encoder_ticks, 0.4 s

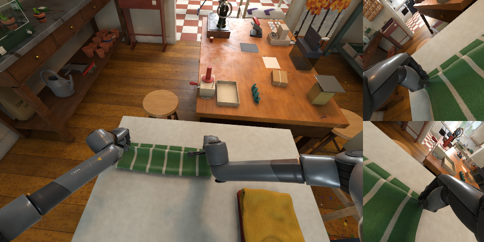R joints 42 48 -91 101 5 -62 105, 499 -118 782, -1 -1 -100, 99 -12 -1, 1, tips 17 36 125, 24 52 125, 6 54 125, -13 48 121. L joints 8 46 -41 95 16 -42 43, 541 265 781, -1 0 -100, -99 10 1, 1, tips 16 -34 125, 24 -52 125, 6 -52 125, -13 -47 121. Torso joints 745. Base. Head 0 52. Camera 126 0 1493, 62 0 -79, 0 -100 0
2521,2589,1010,3201,2101,1344,3241,1,17,36,125,24,52,125,6,54,125,-13,48,121,2134,2571,1586,3126,2225,1575,2541,1,16,-34,125,24,-52,125,6,-52,125,-13,-47,121,745,0,0,2048,2047,2639

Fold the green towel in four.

2523,2599,1015,3221,2106,1332,3236,0,19,58,117,23,39,120,6,47,122,-13,48,121,2129,2583,1592,3151,2231,1561,2542,0,19,-57,117,23,-39,120,6,-46,122,-13,-47,121,745,0,0,2048,2049,2639
